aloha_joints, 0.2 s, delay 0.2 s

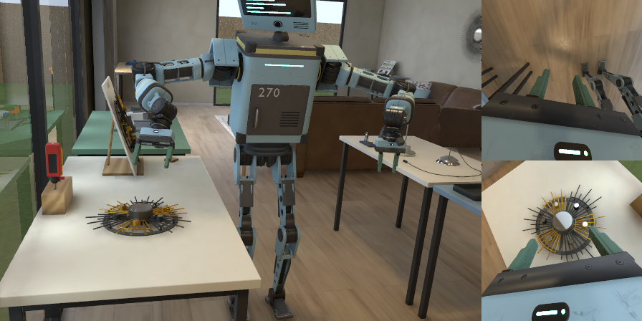R joints 51 82 -57 101 -136 46 59, 493 -566 170, 61 -25 -75, -38 -93 0, 100. L joints 74 64 -79 105 74 -79 -160, 418 363 111, 0 0 -100, -36 -93 0, 45. Torso joints 499. Base. Camera 1969 -615 598, -94 23 -27, 22 97 5
[1.289, 1.120, -1.381, 1.837, 1.294, -1.384, -2.784, 0.41, 0.887, 1.431, -0.988, 1.757, -2.367, 0.806, 1.033, 0.91, 0.499, 0.000, 0.000, 0.000]

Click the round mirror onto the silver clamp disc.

[1.289, 1.121, -1.381, 1.838, 1.293, -1.384, -2.783, 0.41, 0.881, 1.485, -0.980, 1.827, -2.351, 0.819, 1.058, 0.91, 0.499, 0.000, 0.000, 0.000]
